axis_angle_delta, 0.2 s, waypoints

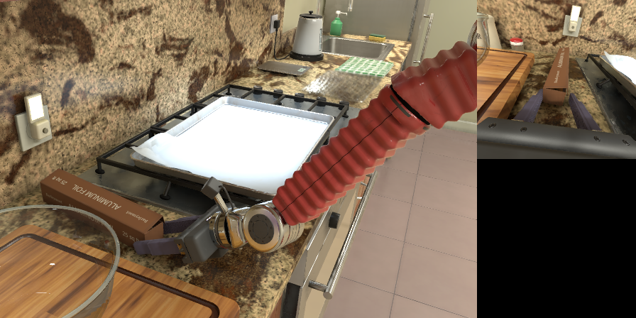R 562 480 13, 76 47 -45, 52 -85 0, 65. Camera -106 695 530, 77 -46 -44, -49 -87 5

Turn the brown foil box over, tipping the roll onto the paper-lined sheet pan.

position: 0.4 -1.0 -0.1; rotation: 0.30 -0.68 -0.67 3.0
